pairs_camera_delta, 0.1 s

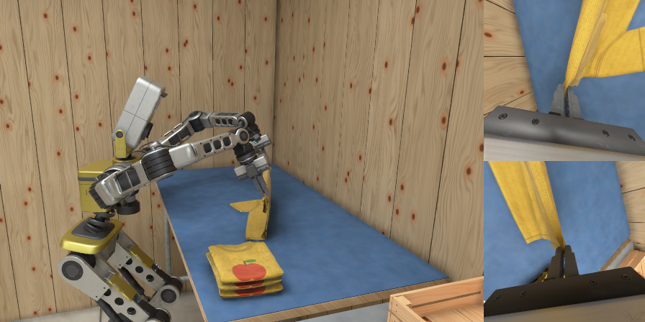R 76 107 1336, 43 88 19, 90 -40 -18, 5. L 108 9 1721, 43 88 19, -90 40 18, 5. Base. Camera 611, 1 -97 -25

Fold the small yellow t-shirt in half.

R: position x=-18 y=+5 z=+2 rotation rx=-0.1 ry=+0.1 rz=-0.5 grip=+2 | L: position x=-19 y=+3 z=+3 rotation rx=-0.3 ry=+0.0 rz=-0.4 grip=+2 | base forward=+0 left=+0 turn_left=+0.0
